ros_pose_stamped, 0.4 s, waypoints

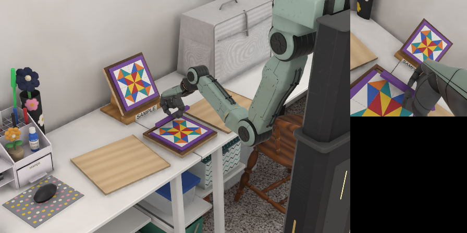R 655 0 60, -1 -1 -100, 99 13 -1, 3, tips 22 40 129, 24 69 131, 8 54 76, -14 51 67. Base. Camera -896 1241 1283, 66 -54 -53, -63 -78 1
pose: {position: {x: 0.6546, y: 0.0000, z: 0.0602}, orientation: {x: -0.659, y: -0.752, z: 0.005, w: 0.000}}
gripper: {position: 0.0029}
thumb: {thumb_x: 0.0221, thumb_y: 0.0398, thumb_z: 0.1289}
index: {index_x: 0.0242, index_y: 0.0695, index_z: 0.1309}
middle: {middle_x: 0.0084, middle_y: 0.0541, middle_z: 0.0762}
ring: {ring_x: -0.0135, ring_y: 0.0513, ring_z: 0.0669}
base: {forward: 0.0000, left: 0.0000, turn_left: 0.000}

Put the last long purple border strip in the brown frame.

pose: {position: {x: 0.6702, y: 0.0306, z: 0.0450}, orientation: {x: -0.663, y: -0.749, z: 0.001, w: 0.000}}
gripper: {position: 0.0000}
thumb: {thumb_x: 0.0232, thumb_y: 0.0442, thumb_z: 0.1272}
index: {index_x: 0.0248, index_y: 0.0645, index_z: 0.1286}
middle: {middle_x: 0.0084, middle_y: 0.0533, middle_z: 0.0767}
ring: {ring_x: -0.0135, ring_y: 0.0514, ring_z: 0.0668}
base: {forward: -0.0002, left: 0.0000, turn_left: 0.000}
